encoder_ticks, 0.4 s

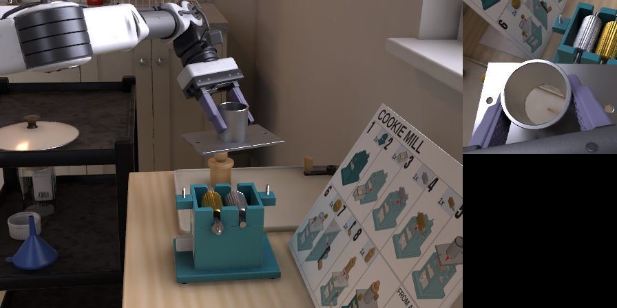R joints 40 105 -96 90 66 -106 -64, 844 -99 205, 23 -66 -71, -95 -32 0, 55. Torso joints 581. Base. Camera 419 -1105 554, 36 86 -35, 93 -38 2
2505,3245,957,3073,2799,847,1320,55,581,0,0,2048

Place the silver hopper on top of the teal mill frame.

2526,3283,906,3061,2900,803,1452,45,580,0,0,2048
